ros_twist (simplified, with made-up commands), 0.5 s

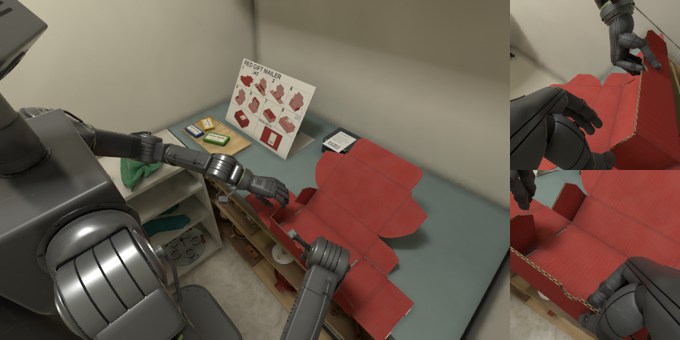R 427 -246 826, -23 37 -90, 97 6 -22, 0, tips 14 27 103, 17 36 103, 4 37 102, -10 36 102, -23 40 92. L 469 -96 873, 34 -28 -90, -40 82 -40, 30, tips 13 -18 104, 17 -61 106, 4 -61 106, -10 -62 102, -23 -63 92. Base. Camera 124 -425 1488, 45 55 -70, 74 -67 -6

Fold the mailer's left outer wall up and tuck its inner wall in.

right_twist: {linear: {x: 0.000, y: 0.000, z: -0.001}, angular: {x: 0.00, y: -0.01, z: 0.07}}
right_gripper: {position: 0.000}
right_thumb: {thumb_x: -0.002, thumb_y: 0.000, thumb_z: 0.000}
right_index: {index_x: 0.000, index_y: -0.002, index_z: -0.002}
right_middle: {middle_x: 0.000, middle_y: 0.000, middle_z: 0.000}
right_ring: {ring_x: 0.000, ring_y: 0.000, ring_z: 0.000}
right_little: {little_x: 0.000, little_y: 0.000, little_z: 0.000}
left_twist: {linear: {x: -0.050, y: 0.034, z: 0.012}, angular: {x: -0.32, y: -0.03, z: 0.64}}
left_gripper: {position: 0.031}
left_thumb: {thumb_x: 0.000, thumb_y: 0.000, thumb_z: 0.000}
left_index: {index_x: 0.000, index_y: 0.000, index_z: 0.000}
left_middle: {middle_x: 0.000, middle_y: 0.000, middle_z: 0.000}
left_ring: {ring_x: 0.000, ring_y: 0.000, ring_z: 0.000}
left_little: {little_x: 0.000, little_y: 0.000, little_z: 0.000}
cmd_vel: {linear: {x: 0.000, y: 0.000}, angular: {z: 0.000}}
